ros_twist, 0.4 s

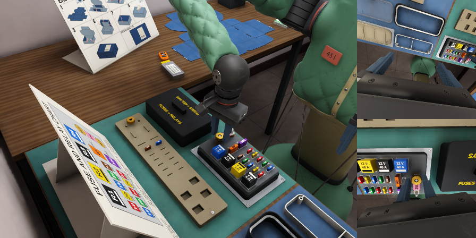R 612 -71 73, 0 0 -100, 20 -98 0, 29. L 615 283 279, 0 0 -100, 0 -100 0, 110. Camera 1098 324 686, -47 -57 -68, -79 61 3

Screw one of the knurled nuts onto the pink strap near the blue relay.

right_twist: {linear: {x: 0.000, y: 0.000, z: 0.001}, angular: {x: -0.01, y: 0.00, z: 2.09}}
right_gripper: {position: 0.029}
left_twist: {linear: {x: 0.000, y: 0.000, z: 0.000}, angular: {x: 0.00, y: 0.00, z: 0.00}}
left_gripper: {position: 0.110}
